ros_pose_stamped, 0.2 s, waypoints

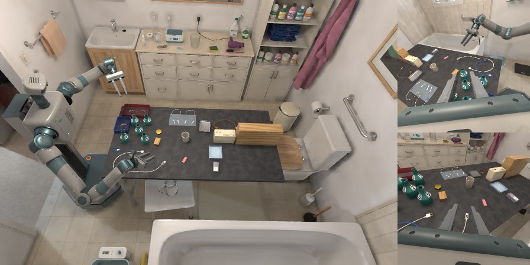R 718 -208 192, 50 64 -58, 79 -62 1, 38. L 492 237 379, 39 -71 -59, -88 -47 -3, 39. Base. Camera 971 -1026 1592, 6 59 -81, 100 -5 4
right_pose: {position: {x: 0.7178, y: -0.2080, z: 0.1922}, orientation: {x: -0.799, y: -0.391, z: -0.412, w: 0.197}}
right_gripper: {position: 0.0379}
left_pose: {position: {x: 0.4920, y: 0.2373, z: 0.3793}, orientation: {x: 0.760, y: -0.466, z: 0.395, w: 0.223}}
left_gripper: {position: 0.0385}
base: {forward: 0.0000, left: 0.0000, turn_left: 0.000}

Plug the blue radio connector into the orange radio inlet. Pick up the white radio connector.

right_pose: {position: {x: 0.7343, y: -0.2137, z: 0.1307}, orientation: {x: -0.818, y: -0.371, z: -0.401, w: 0.179}}
left_pose: {position: {x: 0.4921, y: 0.1977, z: 0.3615}, orientation: {x: 0.714, y: -0.538, z: 0.366, w: 0.258}}
